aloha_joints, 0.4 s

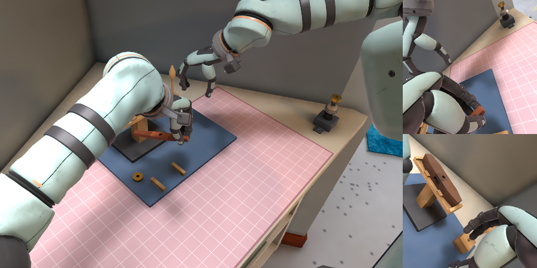R joints 126 65 -110 100 -103 48 -149, 611 -141 137, 0 0 -100, 92 39 0, 44, tips 13 11 105, 20 68 106, 6 68 106. L joints 90 41 -55 95 110 -79 35, 521 -34 119, -17 -7 -98, -48 88 2, 6, tips 13 -28 104, 18 -47 105, 4 -47 105. Torso joints 156. Camera 168 254 566, 52 -50 -69, -64 -77 7
[1.565, 0.707, -0.957, 1.659, 1.917, -1.387, 0.618, 0.08, 0.013, -0.028, 0.104, 0.018, -0.047, 0.105, 0.004, -0.047, 0.105, 2.199, 1.127, -1.913, 1.741, -1.798, 0.831, -2.609, 0.55, 0.013, 0.011, 0.105, 0.020, 0.068, 0.106, 0.006, 0.068, 0.106, 0.156]

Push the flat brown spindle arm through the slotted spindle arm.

[1.576, 0.651, -0.886, 1.484, 2.213, -1.537, 0.262, 0.00, 0.014, -0.041, 0.099, 0.017, -0.039, 0.102, 0.004, -0.041, 0.103, 2.199, 1.127, -1.913, 1.741, -1.798, 0.831, -2.609, 0.56, 0.013, 0.011, 0.105, 0.020, 0.068, 0.106, 0.006, 0.067, 0.105, 0.156]
